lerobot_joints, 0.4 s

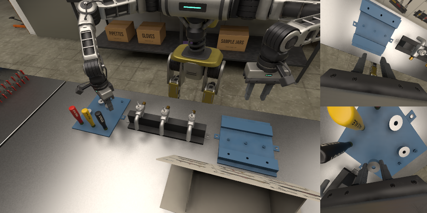R joints 93 45 -115 85 -86 67 -113, 496 -267 916, 0 -1 -100, -47 -88 0, 33. L joints 104 72 -99 117 -85 92 -119, 378 313 1057, 0 0 -100, 29 -96 0, 40. Torso joints 478. Base. Camera 896 223 1498, -60 -33 -73, -40 91 -8
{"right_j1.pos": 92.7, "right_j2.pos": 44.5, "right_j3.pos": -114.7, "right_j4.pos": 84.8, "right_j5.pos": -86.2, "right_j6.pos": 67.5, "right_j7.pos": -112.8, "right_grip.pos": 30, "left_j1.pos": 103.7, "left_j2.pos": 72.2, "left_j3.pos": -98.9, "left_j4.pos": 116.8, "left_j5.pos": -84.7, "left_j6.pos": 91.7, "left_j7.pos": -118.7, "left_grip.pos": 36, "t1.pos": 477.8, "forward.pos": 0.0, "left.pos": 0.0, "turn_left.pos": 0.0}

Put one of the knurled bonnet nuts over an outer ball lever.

{"right_j1.pos": 101.6, "right_j2.pos": 39.7, "right_j3.pos": -112.5, "right_j4.pos": 90.0, "right_j5.pos": -81.0, "right_j6.pos": 75.4, "right_j7.pos": -104.6, "right_grip.pos": 21, "left_j1.pos": 103.7, "left_j2.pos": 72.2, "left_j3.pos": -98.9, "left_j4.pos": 116.8, "left_j5.pos": -84.6, "left_j6.pos": 91.8, "left_j7.pos": -118.7, "left_grip.pos": 36, "t1.pos": 477.0, "forward.pos": 0.0, "left.pos": 0.0, "turn_left.pos": 0.0}
